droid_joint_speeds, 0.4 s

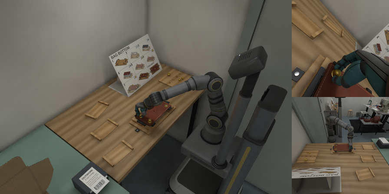R joints -3 12 50 98 -47 61 77, 424 273 55, 0 -1 -100, 99 -15 0, 16, tips 11 24 104, 21 50 105, 6 56 105. Torso joints 342. Base. Camera -179 1008 1006, 46 -60 -65, -79 -62 1

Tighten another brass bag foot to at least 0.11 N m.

[-0.03, 0.03, -0.01, -0.03, -0.01, 0.05, 0.07, 0.86, 0.005, 0.012, 0.002, -0.002, 0.007, 0.003, -0.003, -0.012, 0.000, 0.000, 0.000, 0.000, 0.000]
